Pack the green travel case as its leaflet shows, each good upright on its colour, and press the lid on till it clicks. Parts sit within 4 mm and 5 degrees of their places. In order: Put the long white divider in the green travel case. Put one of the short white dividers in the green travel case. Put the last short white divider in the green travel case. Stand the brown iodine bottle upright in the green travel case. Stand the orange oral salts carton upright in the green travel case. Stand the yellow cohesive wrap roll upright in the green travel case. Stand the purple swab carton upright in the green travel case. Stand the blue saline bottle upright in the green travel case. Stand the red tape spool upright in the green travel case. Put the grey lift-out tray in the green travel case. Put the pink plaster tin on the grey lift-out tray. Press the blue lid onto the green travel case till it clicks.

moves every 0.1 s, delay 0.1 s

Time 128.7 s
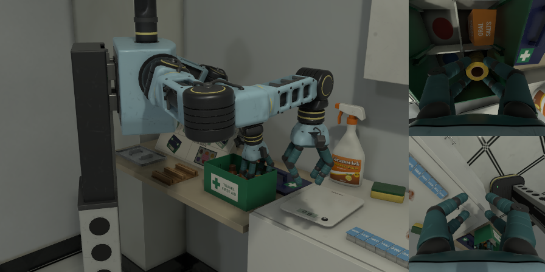C518 R560603497500600500400500494029t519477631i519523631m481523631r481477631e501551448 L544645595515598513578480560020t519518630i519483630m481482630r481519630e506578658

hold
hold
hold
Lt499501500
hold
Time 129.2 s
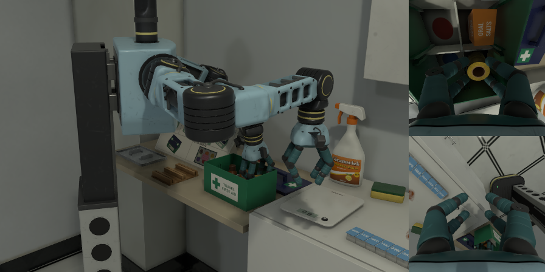C518 R560603497500600500400500494029t519477631i519523631m481523631r481477631e501551448 L544646595515598513578480560026t519521630i519479630m481479630r481522630e506578658

hold
L499499500e507486499
Le515466497
L499499500t500499500e522448491
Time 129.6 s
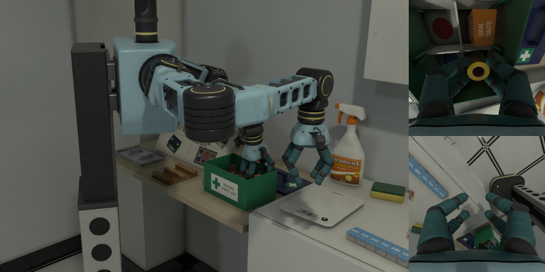C518 R560603497500600500400500494029t519477631i519523631m481523631r481477631e501551448 L544646595515598513578480560027t518522630i519479630m481479630r481522630e507577657

L499499500e523438484
Le520435478
Re502500500 Le516435469
L499499502t501499500e512437461
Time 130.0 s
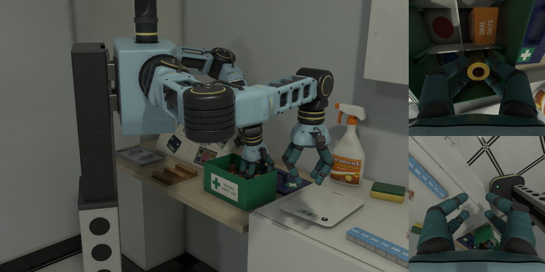C518 R560603497500600499400500494029t519477631i519523631m481523631r481477631e501551448 L544646594516598513578480559026t518521630i519479630m481479630r481522630e514558653

Le507439454
L499499502r500499500e502445447
L499499502500500501500e496450443
Lt500502500i500499500m500499500r500501500e493462447
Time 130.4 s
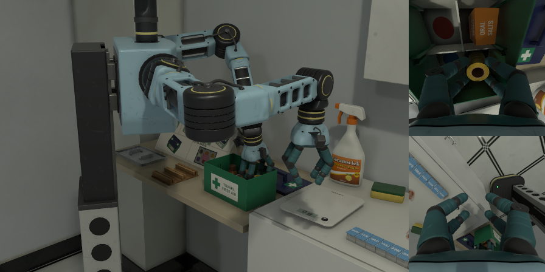C518 R560603497500600499400500494029t519477631i519523631m481523631r481477631e501551448 L544646594516598512578480559025t519521630i519479630m481479630r481522630e517538639

L500498502t499502501i500498501m500498501
Lt499502501
Lt500502501i500498501m500498501r500501501
Lt500501500
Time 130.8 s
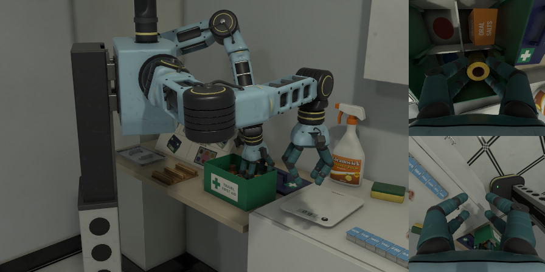C518 R560603496500600500400500494029t519477631i519523631m481523631r481477631e502551448 L544645595515598513578480560029t519523631i519478631m481478631r481523630e516528626

Lm500499500
hold
L498495499
L498484500500500499500e498494513
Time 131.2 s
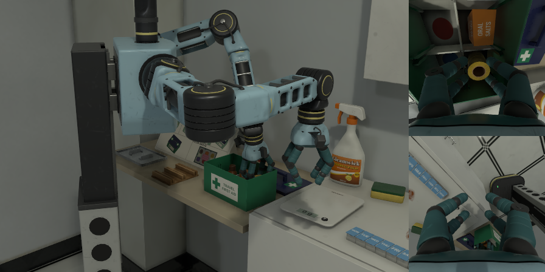C518 R560603497500600500400500494029t519477631i519523631m481523631r481477631e501551448 L544645595515598513578481559030t519523631i519477631m481477631r481523631e516528626

L498471500e496491526
L498460502499500500500e494491539
L498460509499496502500e493494544
L499472523498483505500e493505551
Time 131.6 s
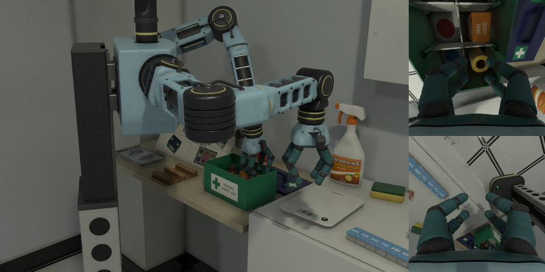C518 R560603497500600500400500494029t519477631i519523631m481523631r481477631e501551448 L544638595516598512578480560030t519523631i519477631m481476631r481523631e514525632

L504485538498470505500e494520556
L514492549498461503500e492528557
L525493555499458500500t500508500i500492500m500492500r500508500e490528551
L532493557498457496500e487524544
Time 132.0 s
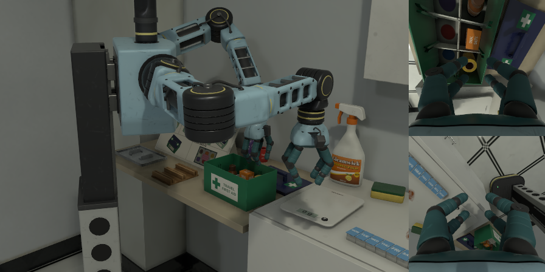C518 R560603497500600500400500494029t519477631i519523631m481523631r481477631e501551448 L545630604508599513560485579030t519523631i519477631m481476631r481523631e511528650

L535494556497457493500
L535495555496457491500m500497500e486514530
L536498554495458491500e487519527
L536504552493459493500e489521522
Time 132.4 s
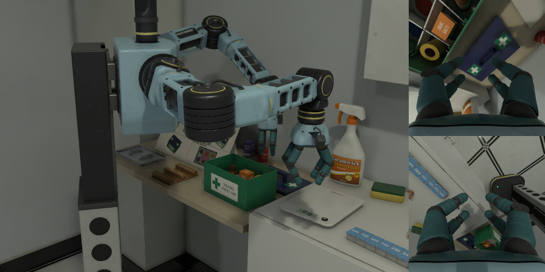C518 R560603497500600500400500494029t519477631i519523631m481523631r481477631e501551447 L556628623507599513514486598045t519531631i519470631m481469631r481531631e507535664

L536511551490460495500
L535519549489462496500
L532524547488465498500
L524525546489468499500
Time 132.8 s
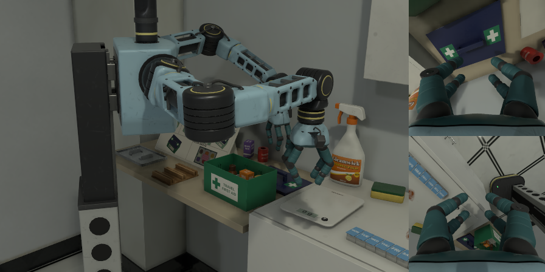C518 R560603497500600500400500494029t519477631i519523631m481523631r481477631e501551447 L569631640508599506466497594046t519531631i519469631m481469631r481531631e504543670

L512523546490471501500
L497519547493474501500
L483514549495477502500
L471510550498479503500
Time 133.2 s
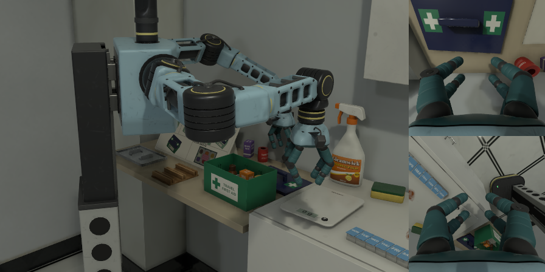C518 R560603497500600500400500494029t519477631i519523631m481523631r481477631e501551447 L574639656506600497435506576046t519531631i519469631m481469631r481531631e503551672

L463507551500481504500
L459505550501482504500
L458503550501482504500
L458499549501481503500
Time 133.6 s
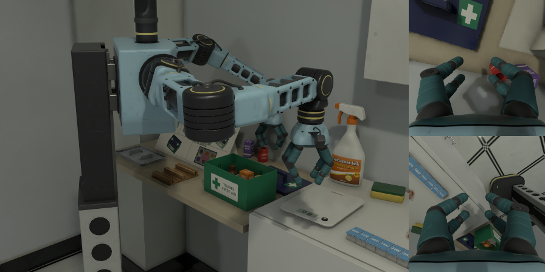C518 R560603497500600500400500494029t519477631i519523631m481523631r481477631e501551447 L563642673503600497419504559046t519531631i519469631m481469631r481531631e494552681

L459494548502481503500
L462486546503481502500
L468485539503486502500
L480493526502498501500
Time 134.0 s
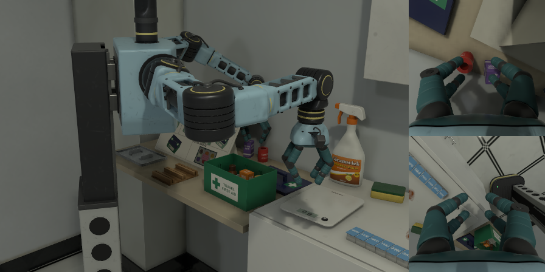C518 R560603497500600500400500494029t519477631i519523631m481523631r481477631e501551447 L550641689501600499408501540046t519531631i519469631m481469631r481531631e481550689

L490502513501508500500
L497506504500509500500
hold
hold
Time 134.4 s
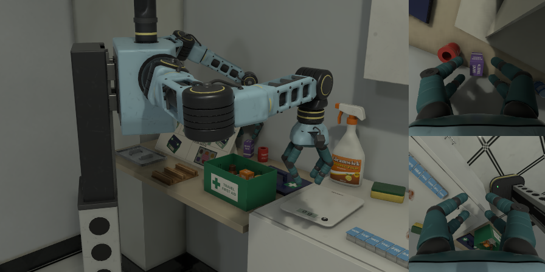C518 R560602497500600499400500494029t519477631i519523631m481523631r481477631e501551448 L544640696500600500409500541046t519531631i519469631m481469631r481531631e476550691

hold
hold
hold
hold
L500499499
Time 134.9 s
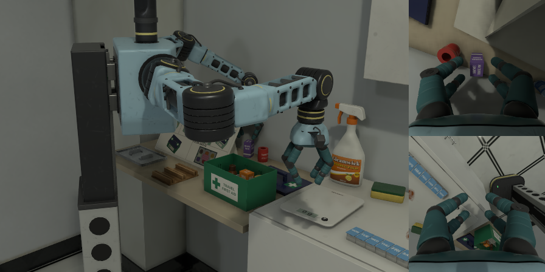C518 R560602497500600499400500494029t519477631i519523631m481523631r481477631e501551447 L544640696500600500409500542046t519531631i519469631m481469631r481531631e476550691

hold
hold
hold
L499507500500501500500
L498515500
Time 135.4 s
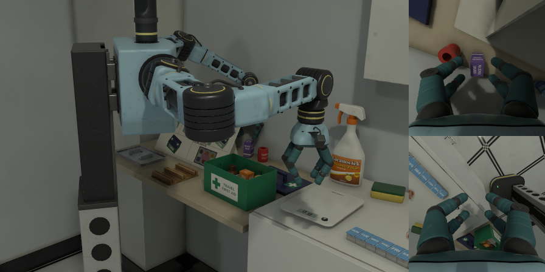C518 R560602497500600499400500494029t519477631i519523631m481523631r481477631e501551447 L545640695500600500409500542046t519531631i519469631m481469631r481531631e476550691

L498521500500502500500
L498521501
L498515501
hold
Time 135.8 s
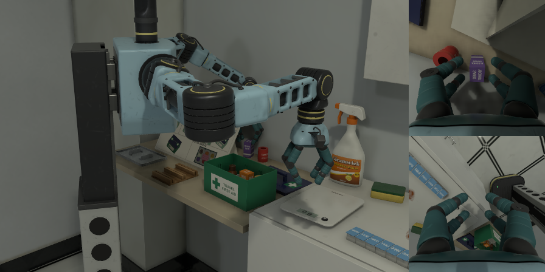C518 R560603497500600499400500494029t519477631i519523631m481523631r481477631e501551447 L544646696500600500410500543046t519531631i519469631m481469631r481531631e478552690

hold
hold
L499499499t500495501i500506500m500506500r500494500
Lt500488501i500511500m500511500r500488500
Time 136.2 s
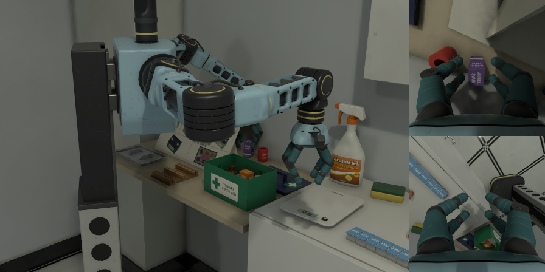C518 R560602497500600499400500494029t519477631i519523631m481523631r481477631e501551447 L544648696500600500410500544046t519531631i519469631m481469631r481531631e479553690

Lt500497500i500505499m500505499r500495499
Lt500486495i500521493m500521493r500479493
Lt500495498i500506498m500506498r500494498
Lt500483495i500522492m500523492r500477491
